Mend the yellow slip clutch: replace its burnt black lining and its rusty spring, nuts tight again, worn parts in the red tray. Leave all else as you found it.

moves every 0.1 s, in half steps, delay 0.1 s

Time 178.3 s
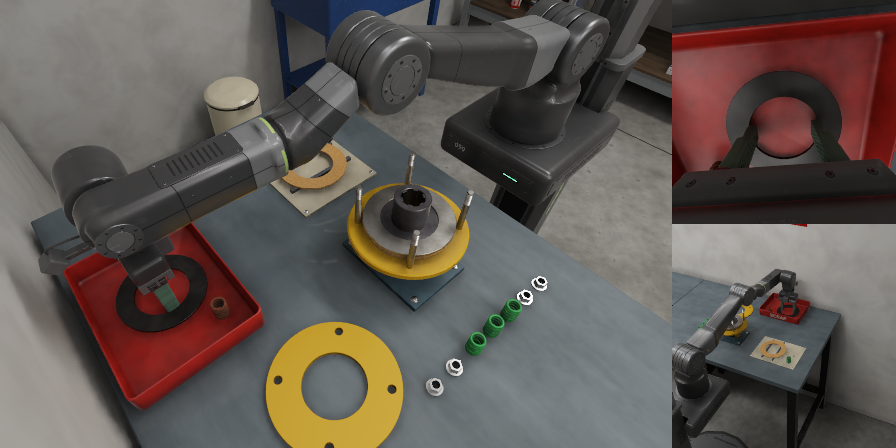C550 R433645334500600500435500576065e516568372

R502500501500496500500
hold
hold
hold
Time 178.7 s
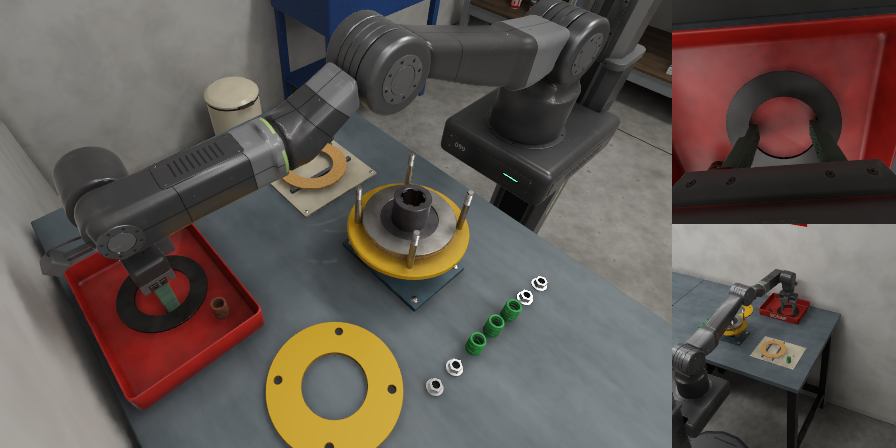C550 R433645334500600500434500575055e516569372

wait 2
R504476502
R504454502
R504446502
R506454505500500500497
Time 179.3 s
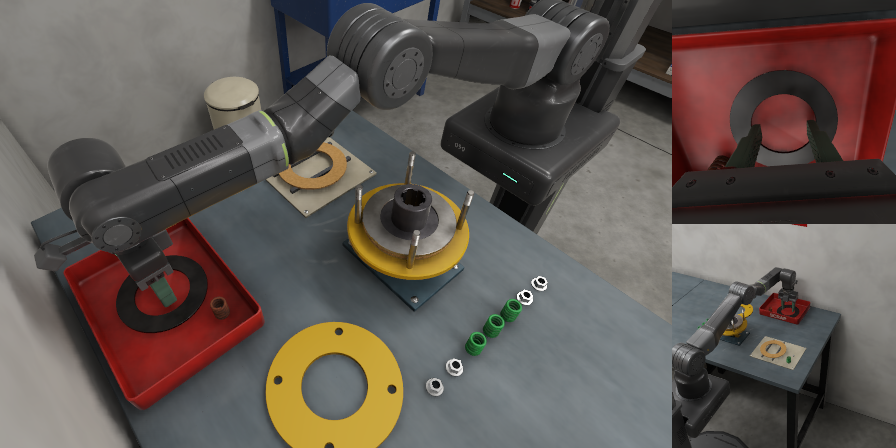C550 R433639334500600500434500575055e517565373

R518468522
R535478543
R553484567
R566488584
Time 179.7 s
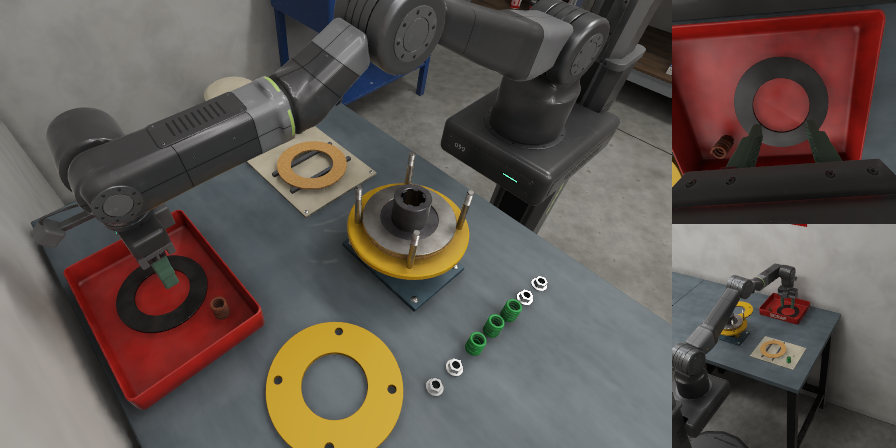C550 R438633340500600500434500575052e521546378

R575490595500502500500
R579492599
R581496600503502499500
R579498599
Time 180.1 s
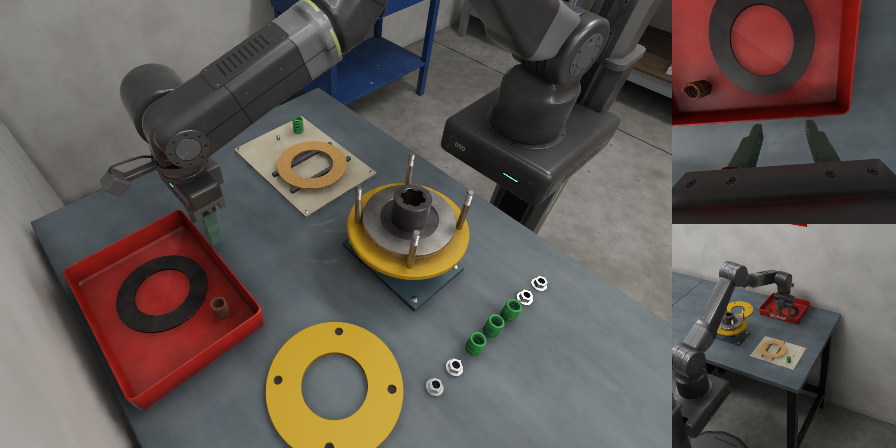C550 R452631358499600499435500576052e529528387

R580498597501502498500
R579498599
R579498599501502498500
R577500598
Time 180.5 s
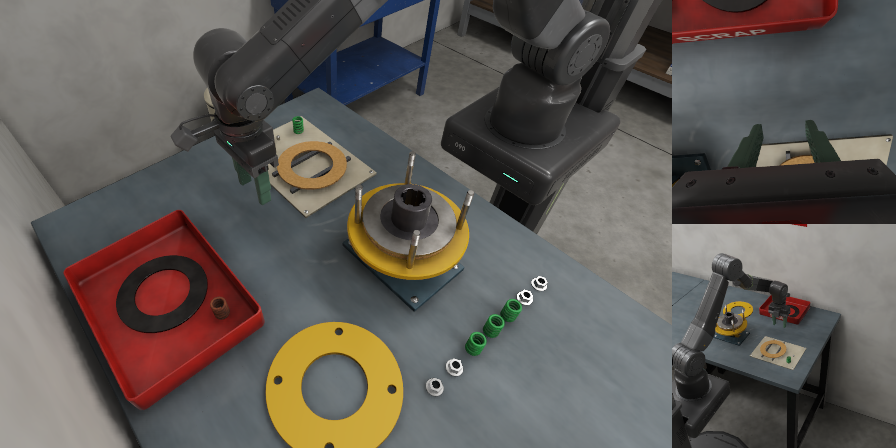C550 R469631379499600500435500576052e538513398

R576502596
R573504590500502500500
R557506571
R540510547
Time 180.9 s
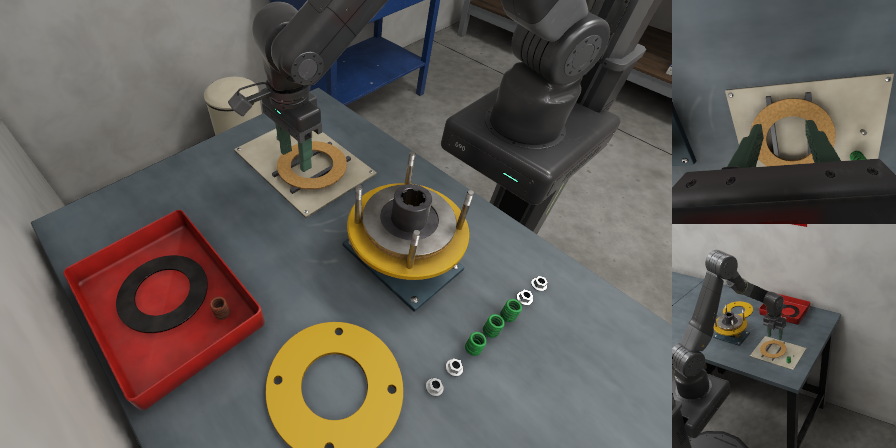C550 R485632399500600499436500577052e546504408

R520508523503500499500
R507502508
R502498501
hold
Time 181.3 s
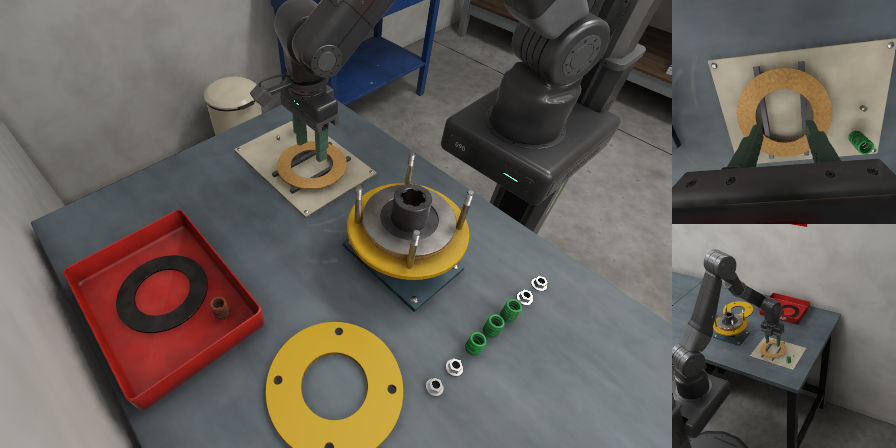C550 R490633406500600500437500577052e548502411

hold
hold
hold
R500500500
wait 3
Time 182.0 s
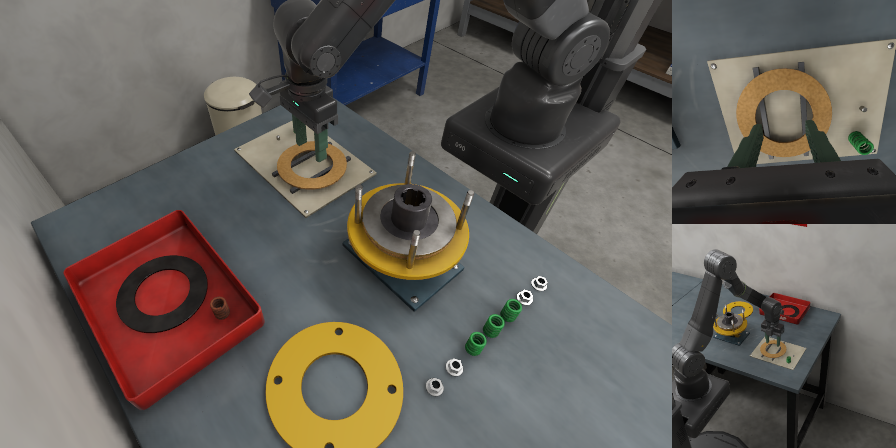C550 R490633406500600500437500577052e547502411

R502518501
R502536501
R502540501
R502530501
R504518502
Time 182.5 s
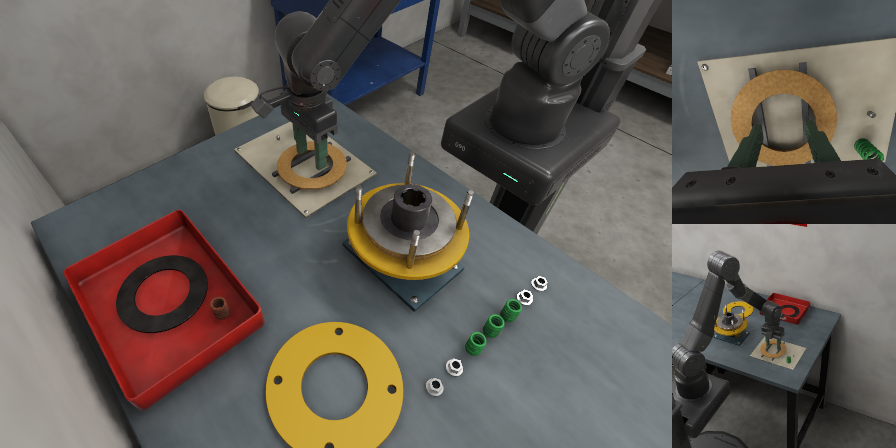C550 R490639406500600500437500577052e543505409

R504508502500500500519
R502502501500498500500
R502500501500496500500
R503498499
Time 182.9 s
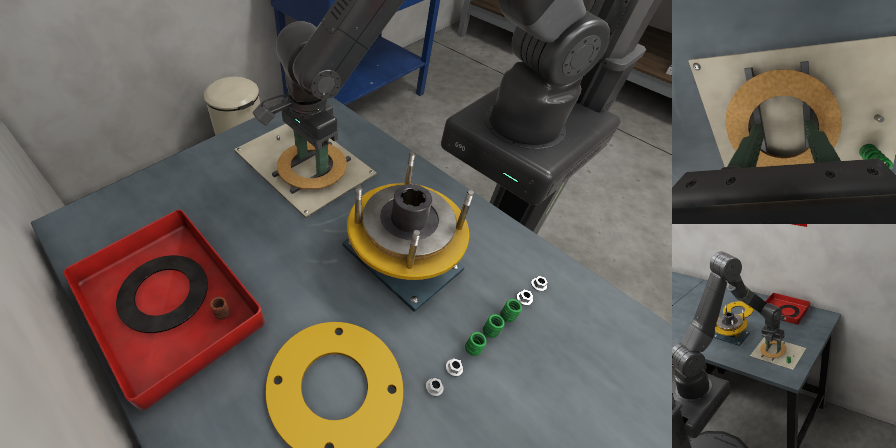C550 R490642406500600500436500577052e541507408

hold
hold
R502498501
hold
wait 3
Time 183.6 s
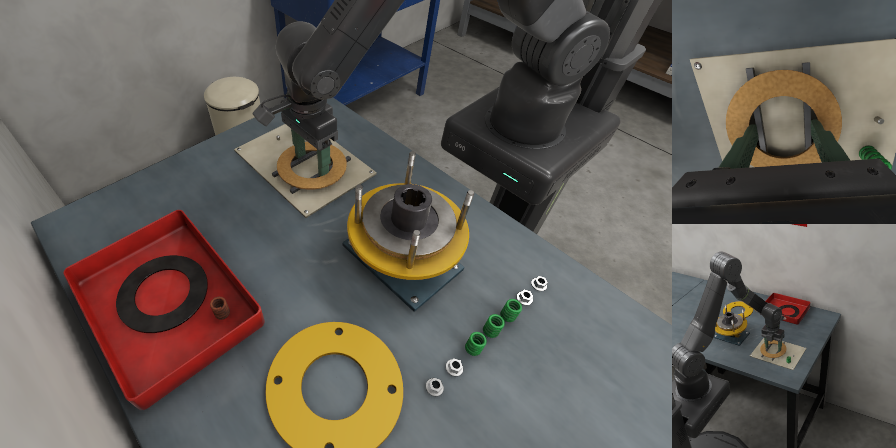C550 R490642406500600500435500576065e541507408

R502494501
R502474501
R504446500
R512414488
R521396474
